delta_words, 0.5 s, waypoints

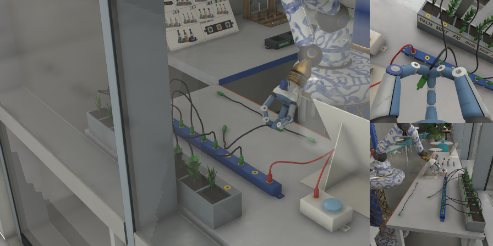R 214 858 1564, -53 70 -48, -56 14 82, 2, tips 0 -13 133, 1 2 133, -10 6 131. Base. Camera 1013, -2 47 88, 100 5 0

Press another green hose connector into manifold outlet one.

R left 54 up 40 near 55 tipnear 13 ccw 11 tipleft 36 close 2t500511493i488491488m510494493 B500500500
